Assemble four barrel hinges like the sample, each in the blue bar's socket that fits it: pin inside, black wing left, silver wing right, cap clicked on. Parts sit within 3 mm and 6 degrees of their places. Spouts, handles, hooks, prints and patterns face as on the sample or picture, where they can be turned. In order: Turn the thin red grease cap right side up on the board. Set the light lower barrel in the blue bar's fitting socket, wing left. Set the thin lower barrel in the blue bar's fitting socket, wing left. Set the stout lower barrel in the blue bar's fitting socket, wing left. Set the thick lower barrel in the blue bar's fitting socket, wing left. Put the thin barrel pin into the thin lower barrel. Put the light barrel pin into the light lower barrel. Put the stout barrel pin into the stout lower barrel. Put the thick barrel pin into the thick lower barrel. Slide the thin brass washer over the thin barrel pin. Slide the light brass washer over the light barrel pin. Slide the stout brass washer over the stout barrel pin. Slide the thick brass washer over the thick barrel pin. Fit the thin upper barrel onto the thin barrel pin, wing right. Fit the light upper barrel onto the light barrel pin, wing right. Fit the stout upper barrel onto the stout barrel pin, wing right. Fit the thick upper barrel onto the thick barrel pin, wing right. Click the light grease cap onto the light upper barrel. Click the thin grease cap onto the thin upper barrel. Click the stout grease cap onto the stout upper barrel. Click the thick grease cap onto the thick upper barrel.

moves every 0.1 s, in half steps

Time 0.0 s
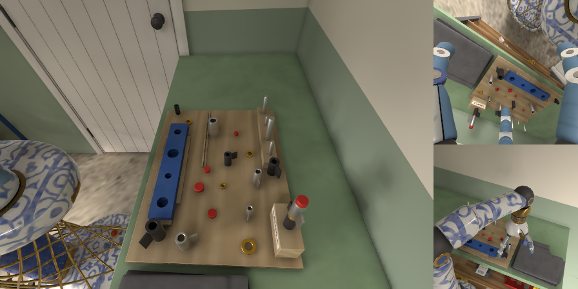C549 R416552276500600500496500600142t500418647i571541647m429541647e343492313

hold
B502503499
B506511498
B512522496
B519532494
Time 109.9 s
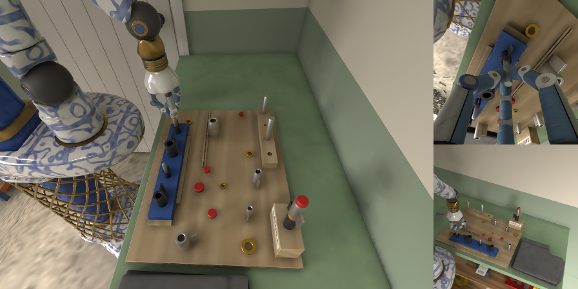C549 R460608377503600500600497496005t500492646i511506646m490506646e396493375

R500534500i481491488m519490488
R500528500
R499516498
hold
hold
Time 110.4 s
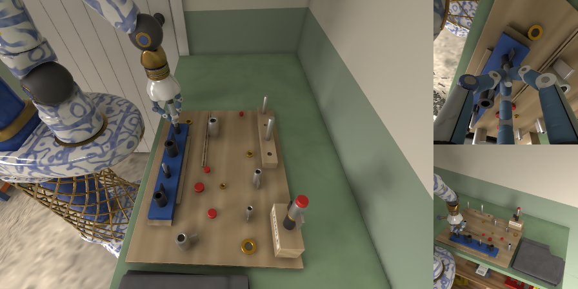C549 R460612377503600500600497496005t500493646i511507646m490506646e400493372

hold
R500500500t500507497i490495495m510495495
Rt500499500i499500500m501500500
Ri501500500m499500500
Rt500499500i501501500m499501500
Rt500498499i501501499m499501499
R500496500499500498500t500497499i502501499m498501499
R500480500t500489500i508505500m492505500
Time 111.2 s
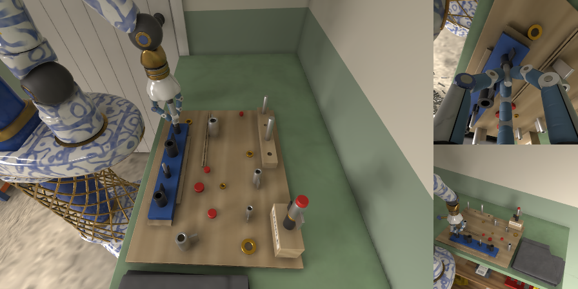C549 R460612377504600500600496496012t500489646i514508646m487507646e400493373

R504462502t500485500i512507500m489506500
R526448507t500488501i509505501m492505501
R551448512i503502500
R579462517501500502500
R594482522t500499500i499499500
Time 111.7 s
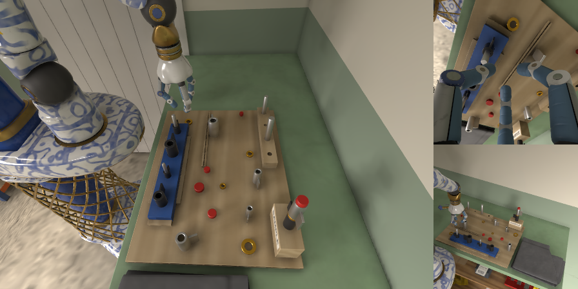C549 R473601380503600500600497496035t500475647i522513646m478513647e401493372

R602496524501500502500e598524452
R603500525
R605502524500500500500
R603502525
R603502525500500500500
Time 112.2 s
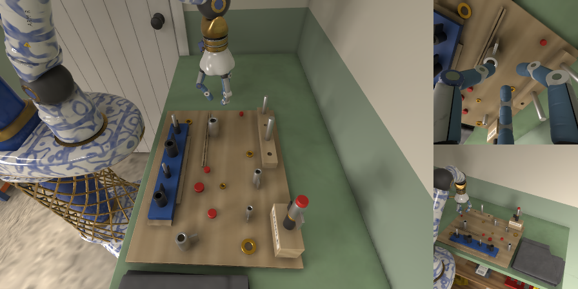C549 R500601387501600500600499496035t500475647i522513646m478513647e426502364

R602500524500500500500
R603500525
R603502525500500500500
R600506525
R595510524
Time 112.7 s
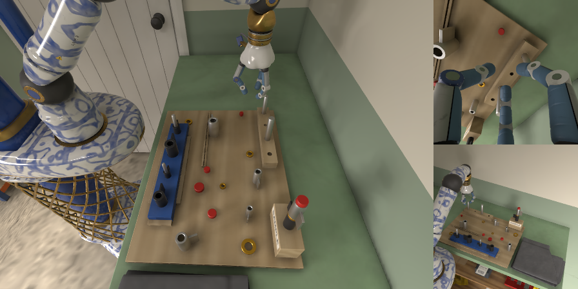C549 R526601393499600500600501496035t500475647i522513646m478513647e449519367

R571514517
R547516512
R522510505
hold
R500500500500500500500
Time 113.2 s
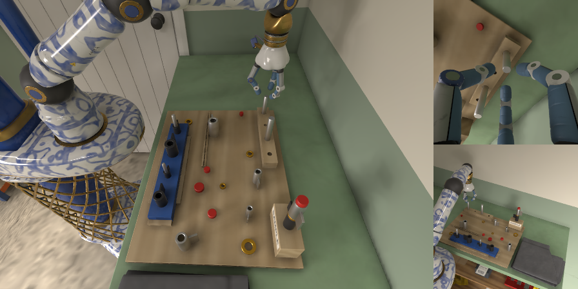C549 R535604396500600500600500496035t500475647i522513646m478513647e458530372

hold
hold
R501510502t500503500i498499500m503498500
R502520503t500505500i496498500m505497500
R502528503t500505500
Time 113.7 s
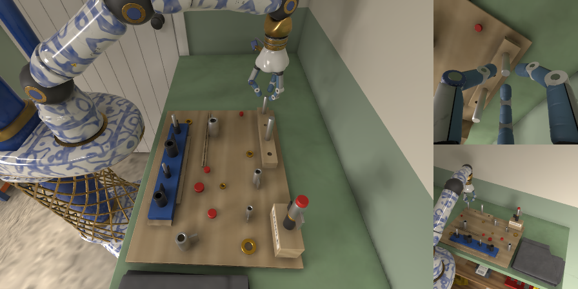C549 R535607396500600500600500496029t500478647i520512646m481511647e458531372

R501530502t500505500i496498500m505497500
R500526500t500505500i496498500m505497500
R500518500t500505500i496498500m505497500
Rt500505500i496498500m505497499
R500502500t500505500i496498500m505497499
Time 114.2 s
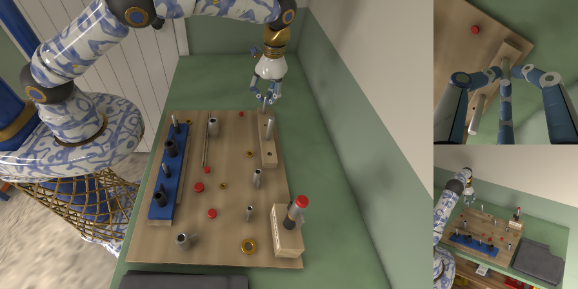C549 R535611396500600500600500496015t500485647i515509646m487507647e459532372

Rt500505500i496497500m505497500
Rt500500499i496497500m500499500
Rt500503498i497498498m504497498
Rt500509495i490494494m511493493
R499498498t500512494i488493492m515492491
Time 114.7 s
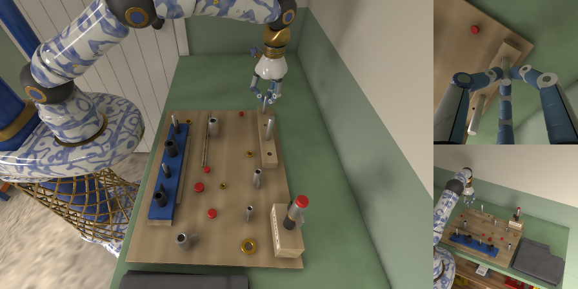C549 R535612396500600500600500496010t500487646i512507646m489506647e459532372

R499480498t500511495
R499458498m513493492
R496436498e489484495
R491420489
R470420469t500511495i486492492m514491491
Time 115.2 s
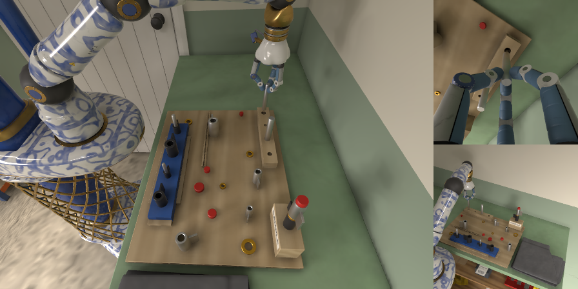C549 R534597395500600500600500496010t500488646i512507646m490506646e457528371

R449430448t500513493i484491490m516490489
R431452428t500514493i482490489m518489488
R425470420
R422486418
R420494419
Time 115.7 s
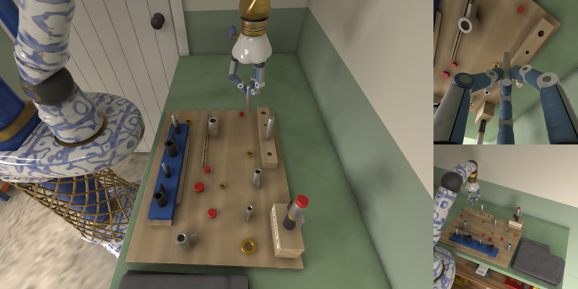C549 R516589376500600500600500496009t500488646i512507646m490506646e439511361

R418498415
R419498417
R422498418
R420500416
R420498416
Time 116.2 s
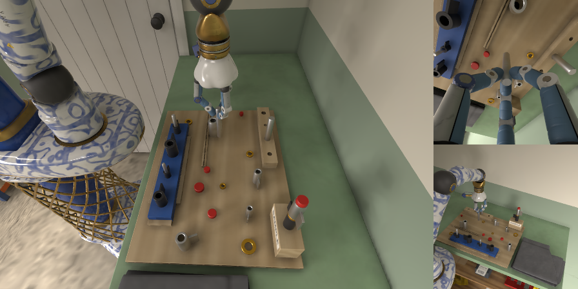C549 R495589353500600500600500496009t500488646i512507646m490506646e419500357

R422498418
R422498418
R422498418500500500500
R420500416
R422500418
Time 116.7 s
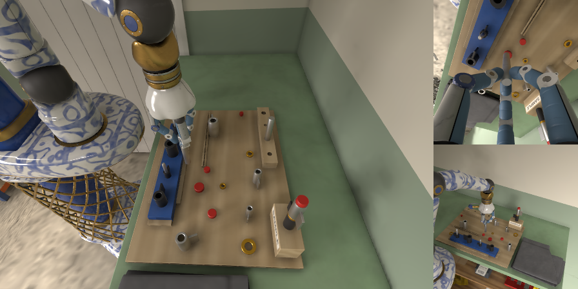C549 R474589332501600500600499496009t500488646i512507646m490506646e405495359

R423502419
R428506423
R442512438
R461514459
R481510482
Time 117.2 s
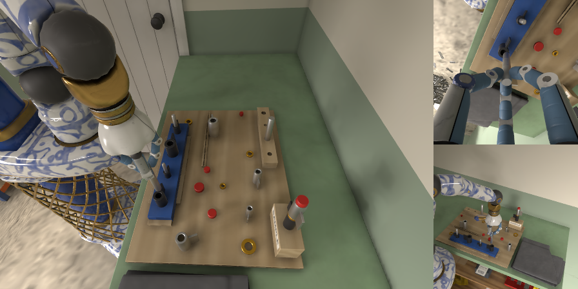C549 R459591316501600501600499496009t500488646i512507646m490506646e400494359

R494502494
hold
hold
hold
R502512496499500503500i482491489
R503526493501500504500
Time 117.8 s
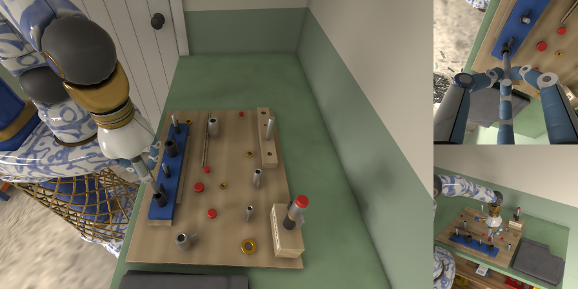C549 R459593315499600500600501496009t500488646i512507646m490506646e400494358

R504528495502500503500
R501522497
R498524501e501506483
R500530500e502506482
R500536500
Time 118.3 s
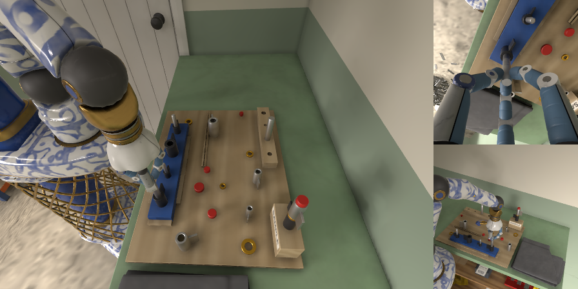C549 R459601315498600501600502496009t500488646i512507646m490506646e402496353

R500540500
R500538500
R498532501
R500518500
hold
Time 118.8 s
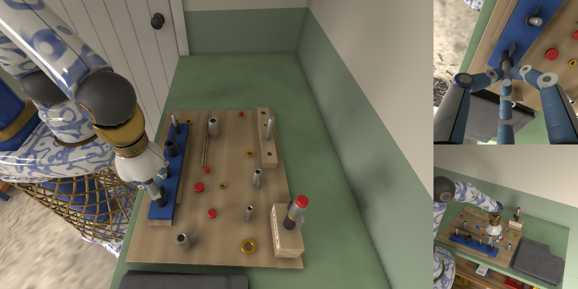C549 R459608315498600501600502496009t500488646i512507646m490506646e405498349

hold
R500500500t500510495i486493492m514492491
Rt500503499i495498498m505497498
Rt500499500i501500500m499500500
Rt500499500i501501500m499501500
R500500500t500498500i501501500m499501500
R500496500t500498500i502501500m498501500
R500480500t500494500i505503500m494503500
R504462502t500488500i510506500m489506500
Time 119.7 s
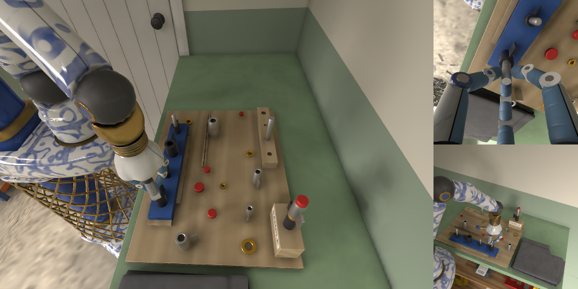C549 R459607315498600501600502496017t500484647i515509646m487508647e404497350

R525452517i508505500
R552454535i505503500
R574468550t500497500
R584482557
R587492560
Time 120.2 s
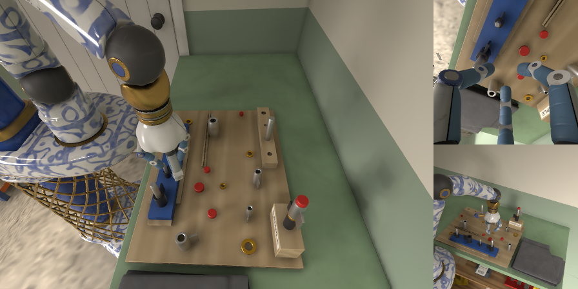C549 R473597324498600501600502496037t500473647i523514646m477513647e408497353

R590496560
R590498560
R587498560501500497500
R587498560
R587500560
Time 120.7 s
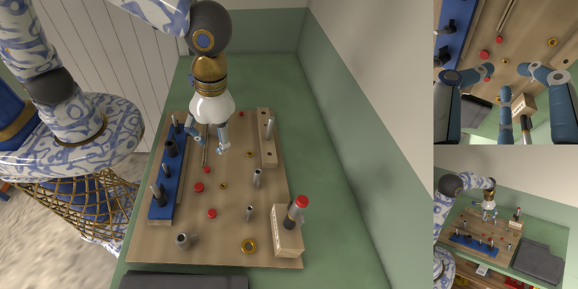C549 R496596340498600501600502496038t500473647i523514646m477513647e423504350

R589502561
R589502561498498497500e566540502
R587502560e568546508
R589504559
R587506560
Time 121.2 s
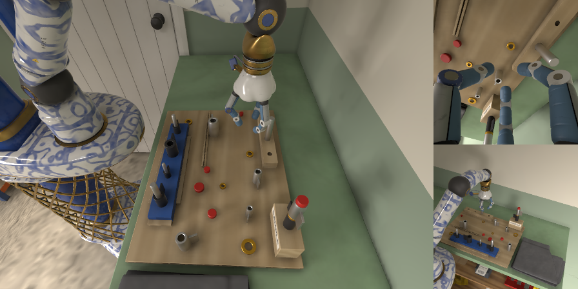C549 R520597356499600500600501496038t500473647i523514646m477513647e441515353

R581508554
R564510542
R542512527
R520508516
hold
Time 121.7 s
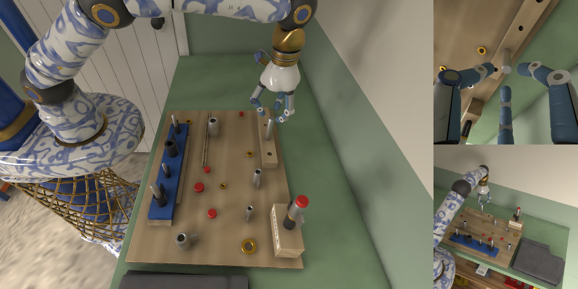C549 R534600366499600500600501496038t500473647i523514646m477513647e454527359

hold
hold
hold
R500510500t500503500i499499500m503499500
R500520500t500505500i497498500m504497500
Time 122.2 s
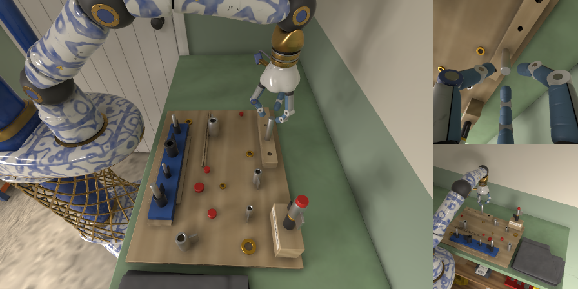C549 R534601366500600500600500497036t500474647i523513646m478513647e454527358

R500530500t500505500m504497500
R500532500t500505500i497498500m504497500
R500526500t500505500i497498500m505498500
R500518500t500505500i497498500m505498500
Rt500505500i497498500m505498500
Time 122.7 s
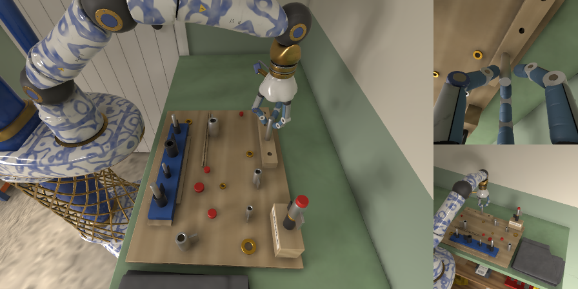C549 R534607366499600500600501497022t500482647i518511646m484509647e455528358

Rt500505500i497498500m505497500
Rt500505500i497498501m505497500
R500500500t500501500i496498501m501499500
Ri498499500
Rt500506497i493496496m508495496
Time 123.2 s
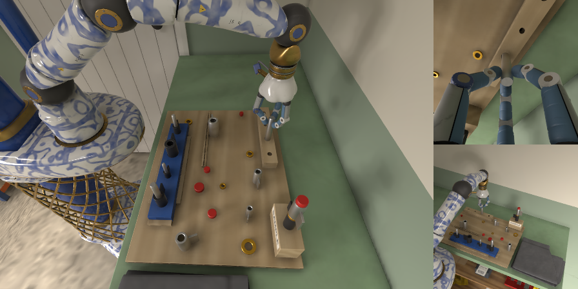C549 R534607366500600500600500497016t500485647i515509647m487508647e455528358

R500496500t500512494i488493492m515492491
R500480500t500512494m515491491
R500458500t500512494i487493492m515491491
R494434499500502500500t500512494i485492491m516490490
R486418497t500511495i487493493m514491492
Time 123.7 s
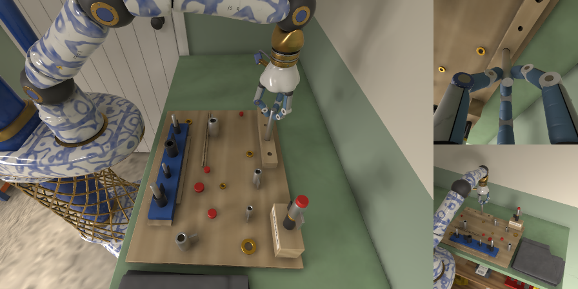C549 R533598366500600500600500496012t500487646i515508646m489507646e454527359

R458416494500504500500t500512494i485492491m515490490
R427428491500506500500t500514493i483491490m517489489
R405446486500510500500i483490489m518489488
R394462484500512500500
R389478485501512502500e399430500
